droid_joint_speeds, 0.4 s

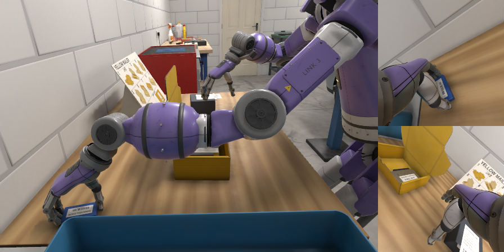R joints 52 50 -41 131 45 -74 25, 419 -121 926, 0 0 -100, 82 57 0, 96, tips 15 -12 123, 21 106 124, 4 106 125, -12 107 122. L joints 62 31 -7 50 16 -55 20, 623 476 814, 1 0 -100, -86 -51 -1, 69, tips 15 -4 124, 21 -88 125, 4 -88 125, -13 -88 122. Torso joints 455. Base. Camera 224 823 1210, 30 -87 -39, -95 -31 -4

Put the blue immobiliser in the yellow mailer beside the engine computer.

[0.00, 0.00, 0.00, 0.00, 0.00, 0.00, 0.00, 0.00, 0.000, 0.000, 0.000, 0.000, 0.000, 0.000, 0.000, 0.000, 0.000, 0.000, 0.000, 0.000, -0.11, 0.16, 0.09, 0.68, 0.08, -0.58, 0.07, 0.43, 0.000, 0.003, 0.000, 0.000, 0.000, 0.000, 0.000, -0.002, 0.000, -0.002, -0.003, 0.000, 0.000, 0.000, 0.000, 0.000]
